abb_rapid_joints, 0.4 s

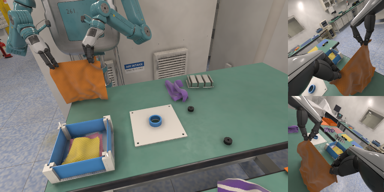R joints 14 29 -25 135 31 -88 31, 373 -126 237, -6 20 -98, 95 32 1, 0, tips 16 39 126, 23 49 125, 4 49 126. L joints 23 17 -41 129 18 -93 40, 371 33 238, -6 -21 -98, -95 30 0, 0, tips 12 -39 125, 17 -51 125, 4 -48 126. Torso joints 435. Base. Camera 1102 175 503, -81 10 -57, 18 98 -8
T_ROB_R: MoveAbsJ [14.4,29.3,-24.6,134.7,31.0,-87.8,31.0], vmax, fine, tool0;
T_ROB_R: g_MoveTo 0.0;
T_ROB_R: Set_thumb [16.1,38.7,125.9];
T_ROB_R: Set_index [22.8,49.2,125.3];
T_ROB_R: Set_middle [3.8,48.9,126.3];
T_ROB_L: MoveAbsJ [22.6,16.7,-40.9,129.4,17.5,-93.2,40.0], vmax, fine, tool0;
T_ROB_L: g_MoveTo 0.0;
T_ROB_L: Set_thumb [12.4,-39.3,125.0];
T_ROB_L: Set_index [17.0,-50.5,125.4];
T_ROB_L: Set_middle [3.9,-48.3,125.9];
Set_torso [435.4];
Set_base [0.0,0.0,0.0];

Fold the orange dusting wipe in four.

T_ROB_R: MoveAbsJ [14.1,30.2,-22.1,140.7,34.7,-92.2,33.8], vmax, fine, tool0;
T_ROB_R: g_MoveTo 0.2;
T_ROB_R: Set_thumb [16.8,62.7,116.9];
T_ROB_R: Set_index [19.5,36.1,119.9];
T_ROB_R: Set_middle [4.7,40.7,121.9];
T_ROB_L: MoveAbsJ [22.9,15.8,-40.1,135.3,18.9,-99.3,42.2], vmax, fine, tool0;
T_ROB_L: Set_thumb [17.0,-61.5,116.5];
T_ROB_L: Set_index [19.1,-36.0,119.8];
T_ROB_L: Set_middle [4.6,-41.6,122.3];
